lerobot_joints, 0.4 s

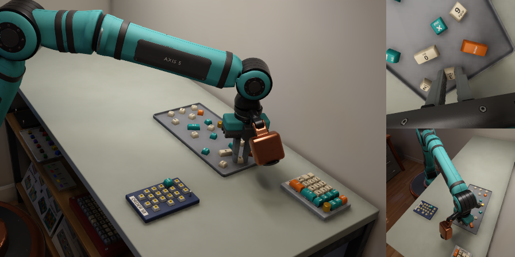R joints 31 21 81 0 78 78, 751 -416 22, 0 0 -100, 95 -32 0, 17. Camera 138 -1164 658, 45 73 -51, 87 -48 8
{"j1.pos": 31.0, "j2.pos": 21.1, "j3.pos": 80.8, "j4.pos": -0.2, "j5.pos": 77.9, "j6.pos": 77.7, "grip.pos": 15}

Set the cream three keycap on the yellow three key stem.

{"j1.pos": 33.2, "j2.pos": 17.7, "j3.pos": 81.0, "j4.pos": -0.2, "j5.pos": 81.0, "j6.pos": 58.7, "grip.pos": 0}
